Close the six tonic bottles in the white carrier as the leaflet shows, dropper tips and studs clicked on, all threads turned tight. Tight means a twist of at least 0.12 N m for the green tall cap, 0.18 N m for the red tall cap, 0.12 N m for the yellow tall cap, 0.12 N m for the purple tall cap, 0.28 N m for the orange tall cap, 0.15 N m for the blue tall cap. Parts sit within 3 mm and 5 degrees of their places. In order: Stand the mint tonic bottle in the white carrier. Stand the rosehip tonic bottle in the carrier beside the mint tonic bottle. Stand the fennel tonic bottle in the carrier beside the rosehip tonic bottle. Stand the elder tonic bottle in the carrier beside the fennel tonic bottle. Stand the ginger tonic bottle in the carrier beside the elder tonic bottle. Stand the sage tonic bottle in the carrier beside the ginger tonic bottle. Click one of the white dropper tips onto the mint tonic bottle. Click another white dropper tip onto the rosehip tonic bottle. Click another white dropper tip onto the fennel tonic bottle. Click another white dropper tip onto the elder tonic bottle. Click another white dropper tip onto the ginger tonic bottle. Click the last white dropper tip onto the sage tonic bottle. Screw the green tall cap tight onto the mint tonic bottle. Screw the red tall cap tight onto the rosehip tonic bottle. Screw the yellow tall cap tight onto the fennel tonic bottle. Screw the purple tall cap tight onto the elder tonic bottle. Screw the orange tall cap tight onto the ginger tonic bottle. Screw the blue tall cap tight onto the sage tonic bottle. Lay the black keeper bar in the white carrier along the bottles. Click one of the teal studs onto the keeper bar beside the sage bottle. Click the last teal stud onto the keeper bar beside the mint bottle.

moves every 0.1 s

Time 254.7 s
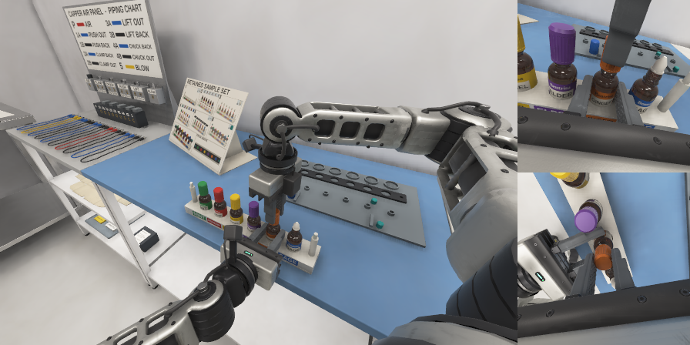C533 R510581336501600500569499572022e582532331 L511593338549518585587500450031e425582250

R498503501500555501500e499499500
R499503501500555501500
R499503501500555501500
R499503501500556501500
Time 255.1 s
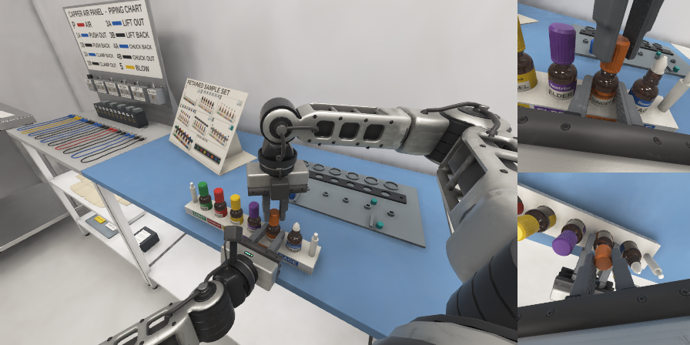C533 R510582336500600500600500499022e582532331 L511593338549518585587500450031e425582250

R499503501500556500500e501498499
R499503501500555500500
R500503501501555501500
R500503501501555501500
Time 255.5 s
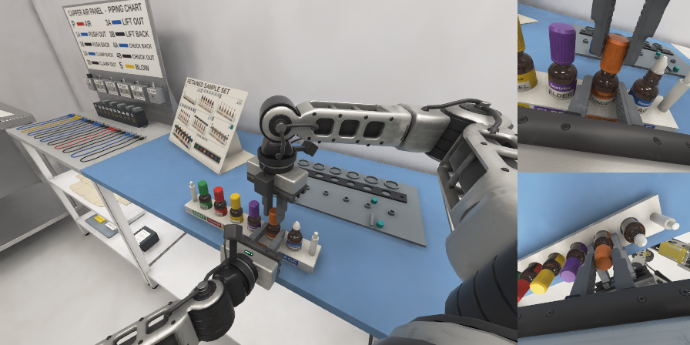C533 R510581336500600500567500426022e582531331 L511592338549518585587500450031e425582250

R500503501500543500500
R500503501500522500500
hold
hold
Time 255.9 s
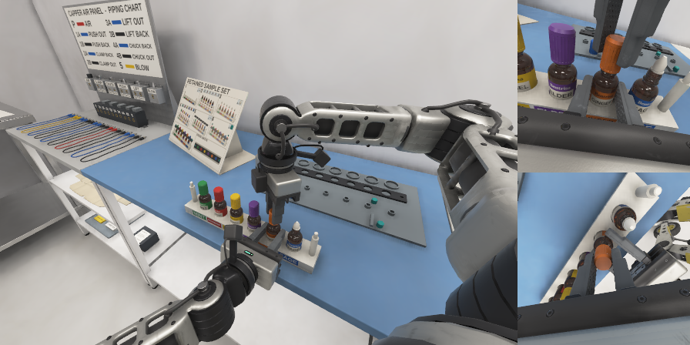C533 R510581336500600500533500406022e582531331 L511592338549517585587500450031e425582250

R500503501500500500511
hold
hold
hold
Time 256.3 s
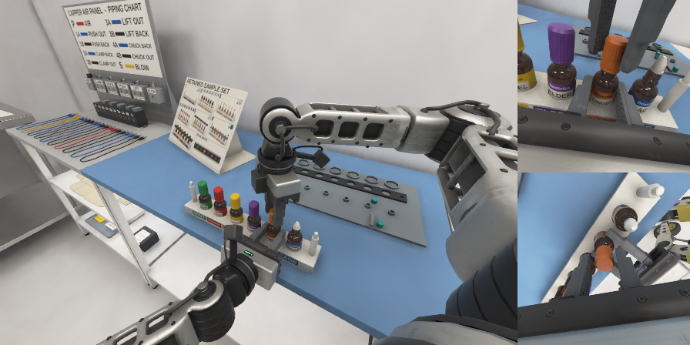C533 R510582336500600499533499406033e582531331 L511592338549517585586500450031e425582250

R501500500501496500500
R500499500501478500500
R500497500500458500500e499497500
R500498500500449500500
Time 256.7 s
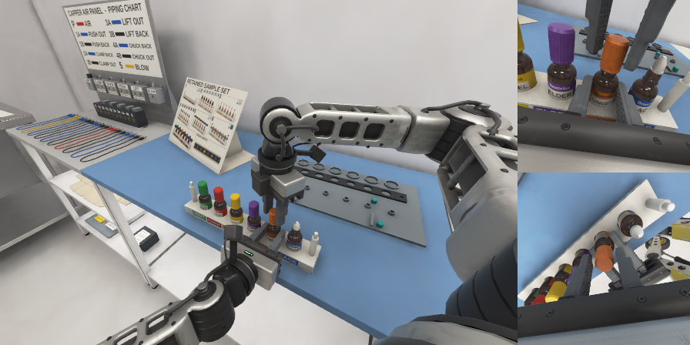C533 R510581336500600500561500421033e582531331 L511592338549517585586500450031e425582249

R500499500500447500500
R500500500500447500500
R500500500500447500500
R500500500500447500500e499499500
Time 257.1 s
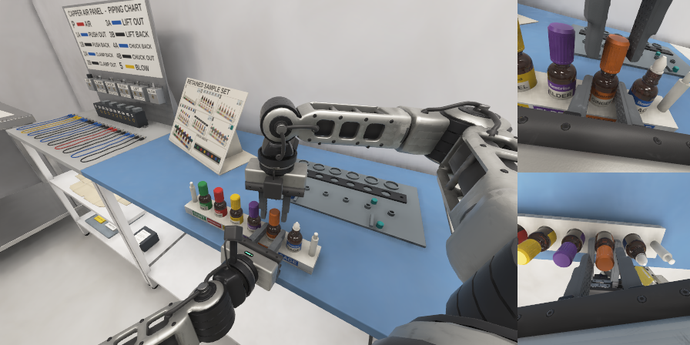C533 R510581336500600500599500489033e582532331 L511593338549517585586500450031e425582249

R500500500500447500500
R500500500500447500500
R500500500500447500500
R500500500500447500500
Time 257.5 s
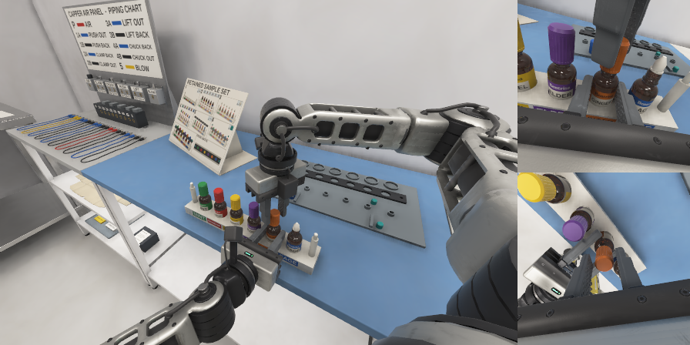C533 R510582336500600500578500563033e582532331 L511593338549517585587500450031e425582249

R500501500500447500500e500498499
R500500500500447500500
R500500500500447500500
R500500500500447500500
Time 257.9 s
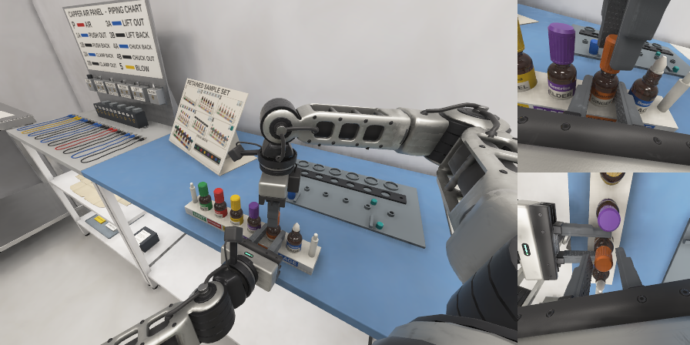C533 R510582336500600500509500600033e582532331 L511593338549517585587500450031e425582249

R500500500500447500500
R500500500500447500500
R500500500500447500500e500498500 Le500501500
R500500500500447500500
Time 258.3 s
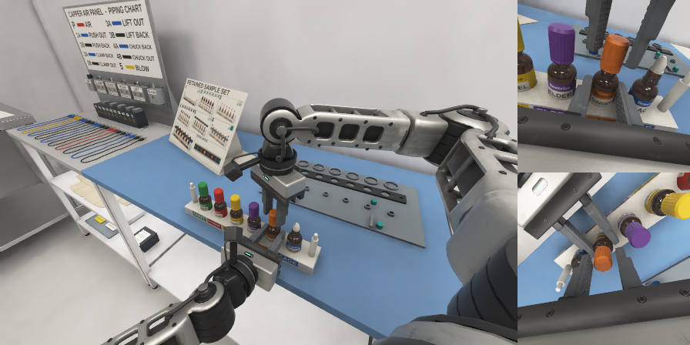C533 R510582336500600500435500576033e582532331 L511593338549517585587500450031e425582249

R500500500500447500500
R500500500500447500500
R500500500500451500500
R500500500500469500500
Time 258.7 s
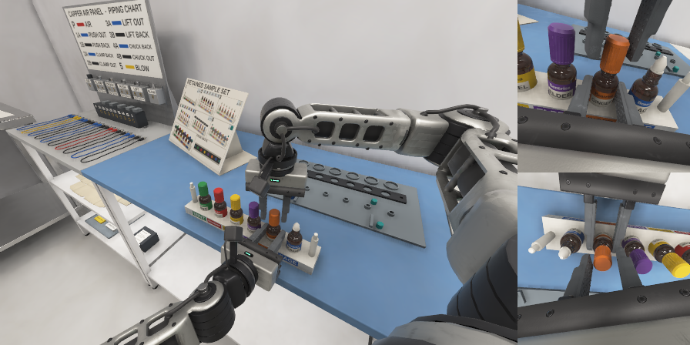C533 R510582336500600500400500509033e582533331 L511593338549517585587500450031e425582249

hold
R500500500500498500500
hold
hold
